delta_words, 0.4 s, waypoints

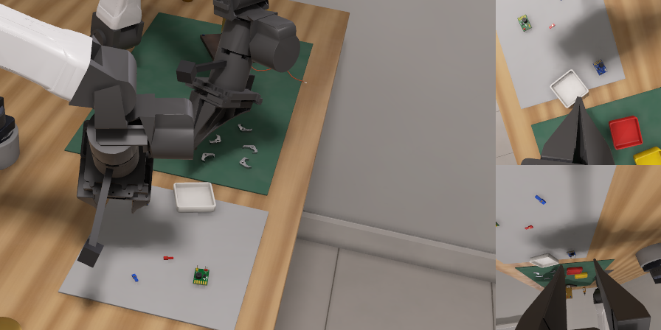R -91 724 860, -1 80 60, -100 1 -3, 42. L 3 716 1016, -18 92 -34, -78 8 63, 0. Camera 813, 7 59 80, 99 -12 0

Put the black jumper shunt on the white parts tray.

R left 8 up 16 near 40 tipaway 0 L right 5 down 39 near 24 tipaway 19 cw 7 tipright 13
